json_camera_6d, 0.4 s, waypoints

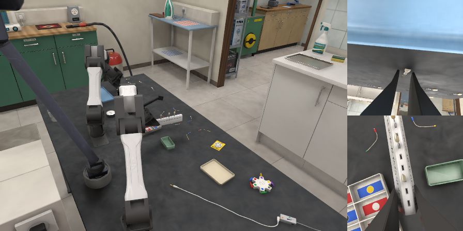R -80 32 1154, 45 62 65, 42 49 -76, 27. L -369 -184 1618, 57 53 63, -40 -49 77, 18. Camera 727, 3 -85 -53
{"right": {"position": [-0.080, 0.032, 1.154], "rotation": [0.788, -0.615, 0.040, 0.424, 0.493, -0.759], "gripper": 0.027}, "left": {"position": [-0.369, -0.184, 1.618], "rotation": [-0.719, 0.692, 0.066, -0.401, -0.490, 0.774], "gripper": 0.018}}

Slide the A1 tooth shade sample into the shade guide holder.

{"right": {"position": [-0.080, 0.032, 1.154], "rotation": [0.788, -0.615, 0.042, 0.425, 0.492, -0.760], "gripper": 0.022}, "left": {"position": [-0.369, -0.184, 1.619], "rotation": [-0.719, 0.691, 0.069, -0.401, -0.494, 0.772], "gripper": 0.003}}
